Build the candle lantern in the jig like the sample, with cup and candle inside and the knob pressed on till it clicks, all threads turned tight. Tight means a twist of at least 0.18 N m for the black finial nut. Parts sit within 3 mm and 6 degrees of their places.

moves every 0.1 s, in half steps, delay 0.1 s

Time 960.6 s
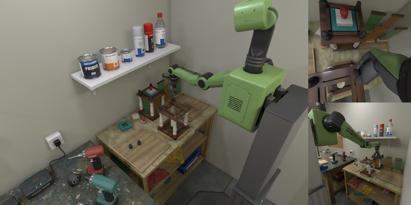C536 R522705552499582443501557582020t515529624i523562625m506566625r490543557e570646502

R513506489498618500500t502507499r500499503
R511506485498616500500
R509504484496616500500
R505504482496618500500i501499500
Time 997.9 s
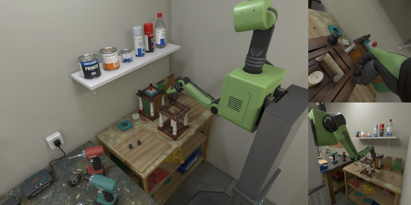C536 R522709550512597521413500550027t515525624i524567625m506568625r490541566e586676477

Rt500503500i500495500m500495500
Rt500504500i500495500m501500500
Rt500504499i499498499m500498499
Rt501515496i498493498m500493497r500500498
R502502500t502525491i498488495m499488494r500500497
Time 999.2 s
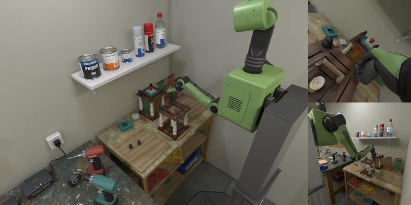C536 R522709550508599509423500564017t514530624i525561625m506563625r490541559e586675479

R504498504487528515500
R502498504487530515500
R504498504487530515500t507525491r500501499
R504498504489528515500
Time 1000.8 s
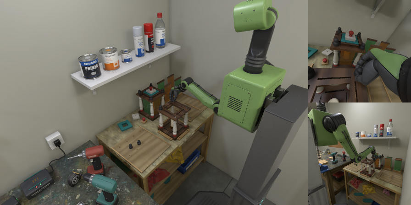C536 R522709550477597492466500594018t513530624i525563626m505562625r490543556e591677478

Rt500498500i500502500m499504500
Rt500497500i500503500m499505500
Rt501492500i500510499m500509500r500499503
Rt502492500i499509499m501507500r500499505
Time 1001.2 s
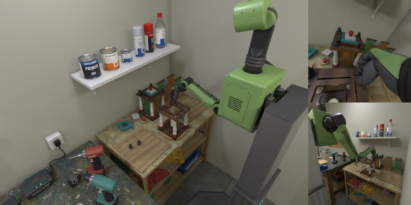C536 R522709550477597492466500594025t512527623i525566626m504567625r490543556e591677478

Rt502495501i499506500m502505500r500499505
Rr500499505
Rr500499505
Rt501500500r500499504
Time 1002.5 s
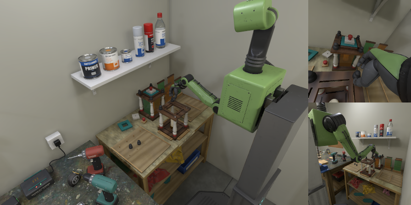C536 R522702550477597492466500594041t515519624i524574625m506575625r490540566e590677479

R495456514506502506500
R493470518508502508500
R495484514
hold
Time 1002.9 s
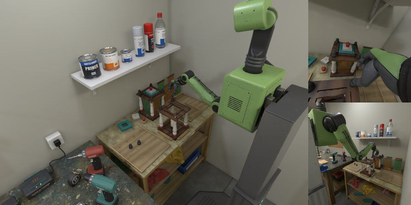C536 R521694553473596497467494594041t515519624i524574625m506575625r490540566e590675481

hold
hold
B500500502
B500500510
B500500522
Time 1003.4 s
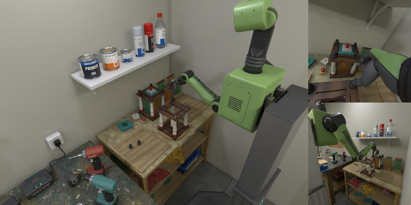C536 R521694553473596497467493594041t515519624i524574625m506575625r490540566e589675481

B500500535
R496500498 B500500545
B500500554
B500500563
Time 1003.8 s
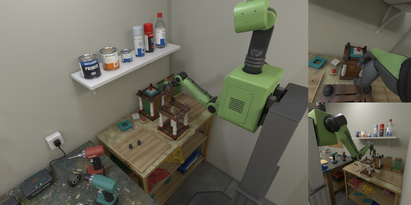C536 R505694544473596494457493590041t515519624i524574625m506575625r490540566e582675480

B500500570
R498500498 B500500575
R498500498 B500500578
B500500581
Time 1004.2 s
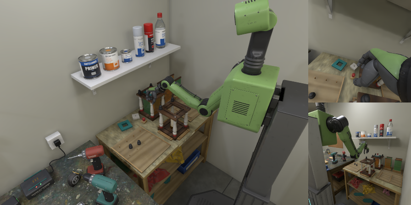C536 R477694522475596489439494579041t515519624i524574625m506575625r490540566e568675476

B500500581
B500500579
B500500576
B500500570
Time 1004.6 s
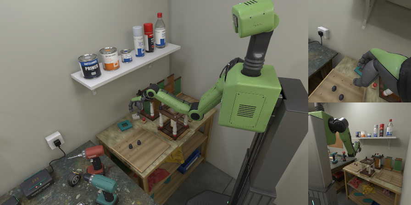C536 R453694492478596483422494563041t515519624i524574625m506575625r490540566e551675468

B500500564
B500500555
B500500546
R502500502 B500500535
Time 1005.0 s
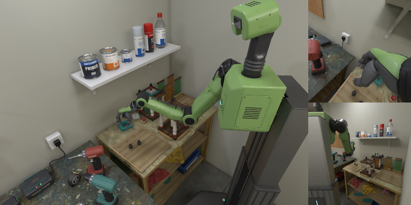C536 R439694465482596480412494548041t515519624i524574625m506575625r490540566e540675458

B500500525
B500500513
R500500502
hold
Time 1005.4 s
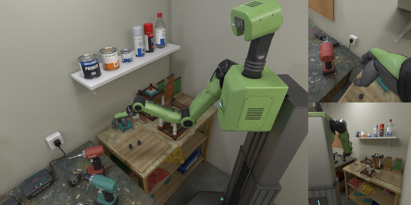C536 R436694455483596479410493542041t515519624i524574625m506575625r490540566e536675454

hold
hold
hold
R502514506502500498500
R505534516504500498500
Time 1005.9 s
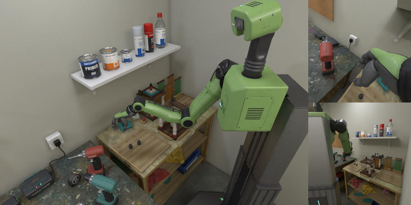C536 R436694456483596479410493542041t515519624i524574625m506575625r490540566e536675454

R509560530506500496500
R514576541510500494500
R518588547510500492500
R523590551512500491500
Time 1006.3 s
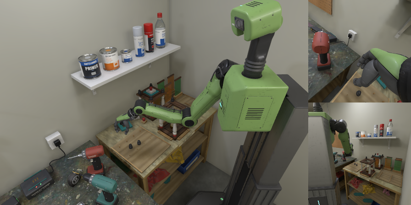C536 R438705461486598483409495542041t515519624i524574625m506575625r490540566e539677457

R529592553512500491500
R533590554512498493500
R539586552512498493500
R543584554510500492500
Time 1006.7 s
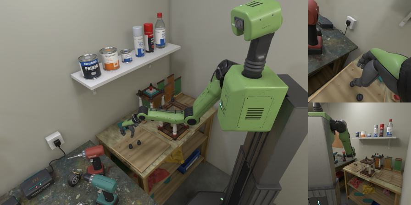C536 R444724472492599491409497541041t515519624i524574625m506575625r490540566e544678462

R545578552510500492500
R543572550510498494500
R536554540508498496500
R527536529506500496500
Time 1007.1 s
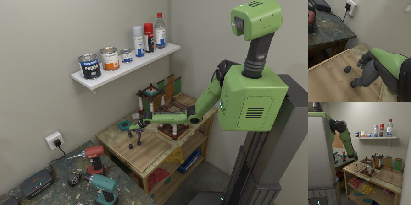C536 R453741483498600498408499540041t515519624i524574625m506575625r490540566e549679466

R515516515
hold
R500500500
hold
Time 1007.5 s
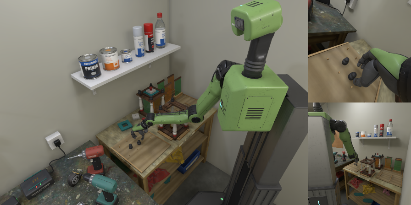C536 R457746487500600500408500540041t515519624i524574625m506575625r490540566e550680468

hold
hold
hold
R498500498
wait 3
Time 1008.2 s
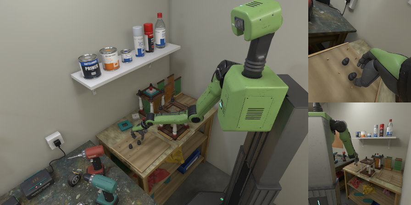C536 R457746487500600500408500540041t515519624i524574625m506575625r490540566e550680468

R500518500500498500500
R500536500
R500548500500498500500
R500546500500498500500
R500538500500498500500
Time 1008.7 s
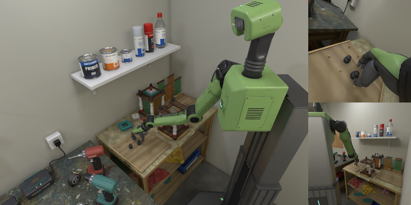C536 R457753487500600500408500539041t515519624i524574625m506575625r490540566e547679467

R500524500500498500500
R502512500
hold
R500500500
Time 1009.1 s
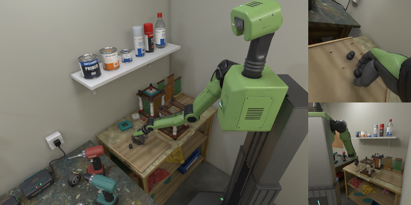C536 R457759487500600500407500538041t515519624i524574625m506575625r490540566e544677466

hold
Rt500504500i500495500m500496500
Rt500505500
Ri500495500m500496500
Rt500504500i500495500m500496500
Rt500503500i500495500m500496500
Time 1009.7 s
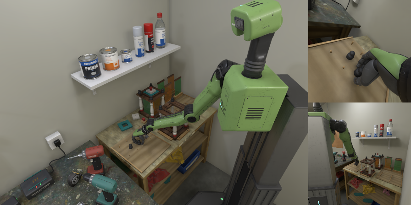C536 R457759487500600500407500538033t515523624i524570625m506571625r490540566e544677466

Rt500503500i500495500m500496500
Rt500504500i500494500m500496500
Rt500504500i500494500m500496500
Rt500504500i500494500m500496500
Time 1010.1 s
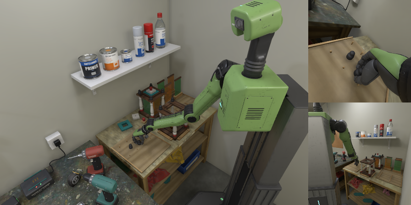C536 R457759487500600500407500538024t515526624i524564626m506567625r490540566e544677466

Rt500498500i500501500m500495500
Rt500503499i500498499m500499499
Rt501510497i499496498m500498498r500500498
Rt501515496i499493498m500497498r500500497
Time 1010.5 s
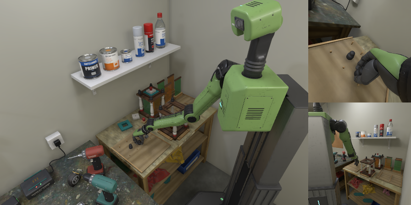C536 R457758487500600500407500538021t515526624i524561626m506563625r490540566e544677466

Rt501510498i499495499m500497499
Rm500496499r500500497
Ri499494498r500500497
hold
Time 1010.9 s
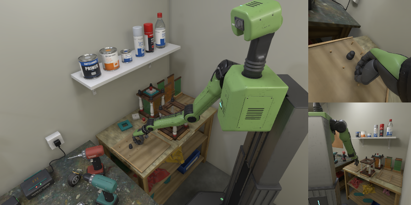C536 R457759487500600500407500538018t515529624i524560626m506565625r490540563e544677466

Rt501509498r500500497
Rt501510497
Rr500497499
Rr500498499
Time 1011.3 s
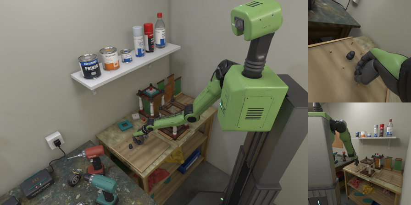C536 R457759487500600500407500538018t515529624i524560625m506564625r490540559e544677466

Rr500498500
hold
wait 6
R500490500
R500480500
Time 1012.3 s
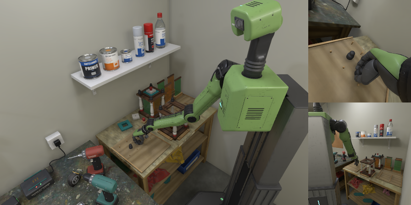C536 R457758487500600500407500538018t515529624i524560625m506564625r490538559e544677466

R500464500500502500500
R500452500500504500500
R500450500
R500458500500502500500
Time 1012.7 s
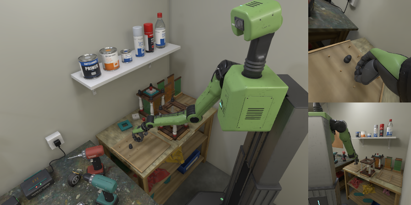C536 R457750487500600500408500539018t515529624i524560625m506564625r490538559e548679467

R500478498
R500492498
hold
R500500500
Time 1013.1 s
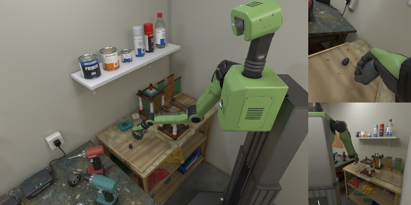C536 R457746487500600500408500540018t515529624i524560625m506564625r490538559e550680468

R500498498
R503490482500496500500
R510480459498492502500
R523466435498488504500
R532450418498484504500
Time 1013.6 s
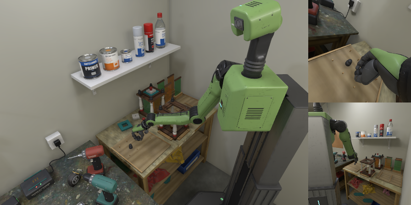C536 R458743481499600500407499536018t515529624i524560625m506564625r490538559e552681466

R542440412498482506500
R548434414496484506500
R554432421496486506500
R555432431496488506500
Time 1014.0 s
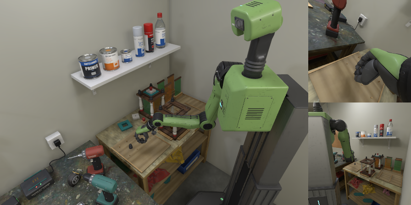C536 R467730464495600498403495525018t515529624i524560625m506564625r490538559e565686459

R547444448496490504500
R534460464498494502500
R517480483
R506494494
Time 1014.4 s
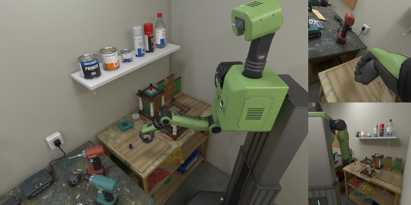C536 R476719455492600496402493519018t515529624i524560625m506564625r490538559e575687453

hold
R498500498500500500500
hold
hold
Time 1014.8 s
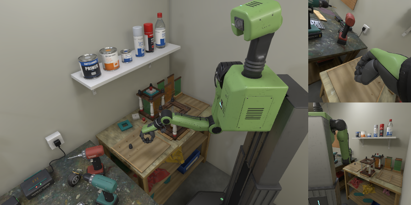C536 R476719454492600495402493519018t515529624i524560625m506564625r490538559e576687452

R500496500
R500482500e502482500
R500466500e502464500
R500452500e500454500
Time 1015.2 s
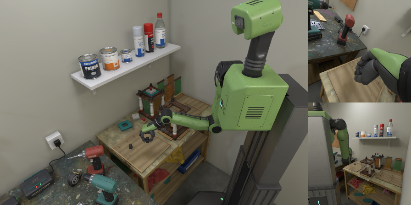C536 R476715454492600495402493519018t515529624i524560625m506564625r490538559e576684452

R502446500e498456500
R500448500e498458500
R500458500e500458500
R500468500e502458500
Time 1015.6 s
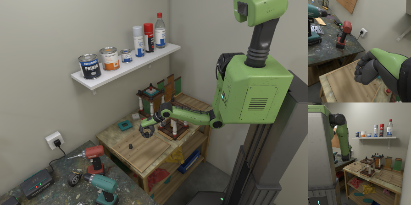C536 R476706454492600495402493519018t515529624i524560625m506564625r490538559e576677452

R500480500e504466500
hold
hold
hold
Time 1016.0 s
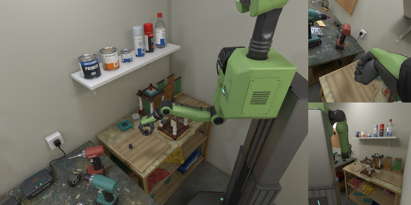C536 R476702454492600495402493519018t515529624i524560625m506564625r490538559e576670452

hold
hold
B500500496
B500500485
B500500470
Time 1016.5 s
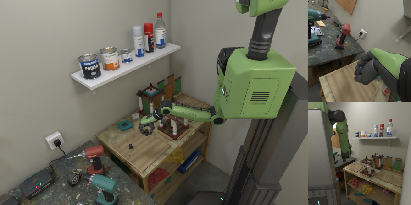C536 R476702454492600495402493519018t515529624i524560625m506564625r490538559e576671452

B500500455
R502500502 B500500443
B500500434
B500500428
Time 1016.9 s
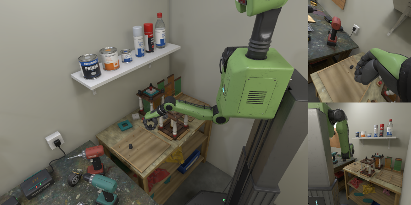C536 R483702468491600496405493531018t515529624i524560625m506564625r490538559e582670454

B500500425
B500500426
B500500430
B500500437
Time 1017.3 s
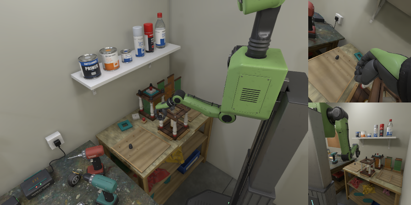C536 R499702491491600498414493550018t515529624i524560625m506564625r490538559e593670456

B500500447
B500500461
B500500475
B500500489
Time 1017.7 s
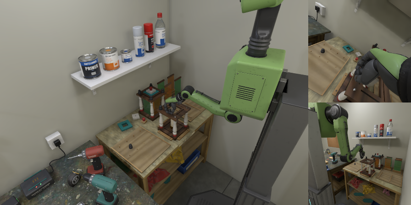C536 R515702505491600500423493563018t515529624i524560625m506564625r490538559e601671455

R498500498
hold
hold
hold
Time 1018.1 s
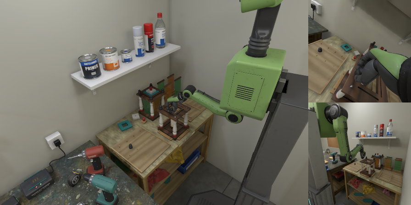C536 R516702506491600500424493565018t515529624i524560625m506564625r490538559e602671455

hold
R512500491498502498500
R523500483494504498500
R529504477492504496500
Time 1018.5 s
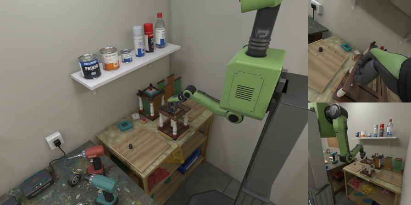C536 R518702505491600499425494565018t515529624i524560625m506564625r490538559e603671455

R529506479494504494500
R519504487496502496500
hold
hold
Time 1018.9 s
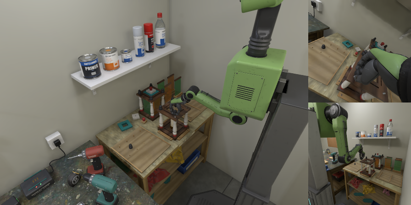C536 R523703501494600495426499567018t515529624i524560625m506564625r490538559e607671452

R498500500
hold
hold
R500510500498502500500
R498520500
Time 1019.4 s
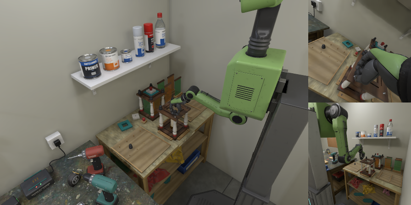C536 R523704501494600495426499567018t515529624i524560625m506564625r490538559e607671452

R498518500498502502500
R500510500
R500506500
R500506500
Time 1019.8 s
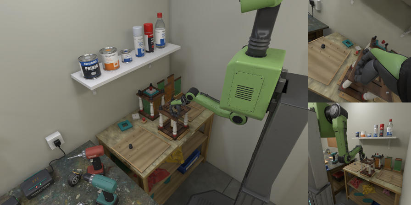C536 R522707501493600494427499568018t515529624i524560625m506564625r490538559e607671452

R500506500
R500506500
R500506500
R500506500
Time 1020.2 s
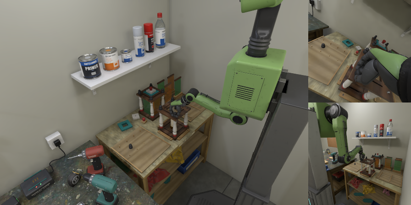C536 R522708501493600494427499568018t515529624i524560625m506564625r490538559e607671452

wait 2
Rt500505499i499497499m500498499
Rt500499500i500499500m500499500
Rt500498500i500502500m500502500
Rt500497500i500503500m500503500
Rt500497500i500504500m500504500
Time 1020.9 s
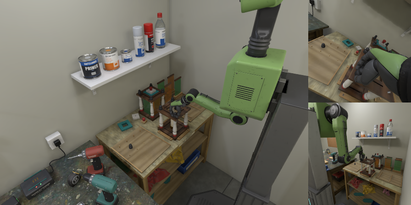C536 R522708501493600494427499568020t515527624i524560625m506565625r490538559e607671452

Rt500493500i500512500m500508500r500500502
Rt500493500i500512500m500507500r500501504
Rm500506500r500501504
Rr500502504
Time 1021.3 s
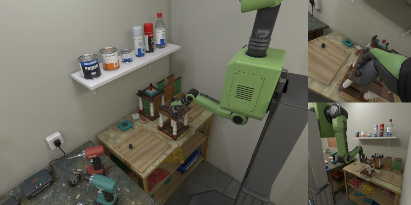C536 R522709501493600494427499568035t515522624i524570625m506572625r490538560e607671452

Rr500501504
R498498500504490494500r500501503
R496492498509476486500
R492488498515460475500
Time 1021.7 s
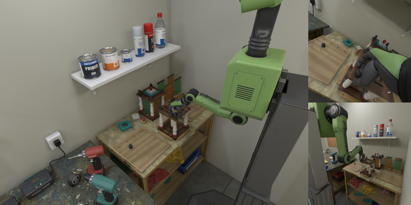C536 R523709501495600495425500567041t515519624i524574625m506575625r490540565e607671452

R492486496518446469500
R492486494520438467500
R494488492518436467500
R496488492516434469500
